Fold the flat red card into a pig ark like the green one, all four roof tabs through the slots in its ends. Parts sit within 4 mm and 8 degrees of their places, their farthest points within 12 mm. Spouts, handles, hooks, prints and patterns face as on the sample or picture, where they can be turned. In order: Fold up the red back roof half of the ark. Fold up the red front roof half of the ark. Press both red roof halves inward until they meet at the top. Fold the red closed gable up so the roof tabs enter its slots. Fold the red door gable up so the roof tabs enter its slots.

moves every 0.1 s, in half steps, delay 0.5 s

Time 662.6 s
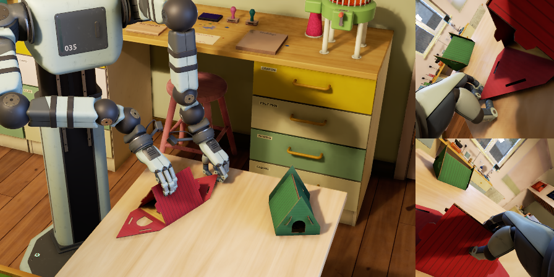C531 R473745599523597489557477421037t512511605i518559605m503562605r490565602e379693607 L504763634501600499427502569009t514477590i515445591m505464562r492466555e480646653

hold
hold
Lt500498500
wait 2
Lt500501500
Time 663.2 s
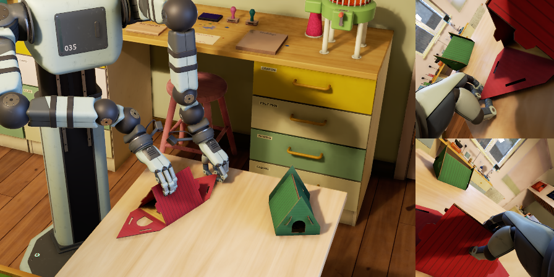C531 R473745599523597489557477421037t512511605i518559605m503562605r490565602e379693607 L504763634501600499427502569006t514473590i515444591m505464562r492466555e480646653

Li500501500
Lt501499498i501504499m500500498r500500498
Lt501496498i501505499m500500497
L499500502i501505499r500500497
L499496502t500496499m500500497
L497492501r500500498
L497486501t500500501i500500501m500500497r500500498
L496480498r500500498
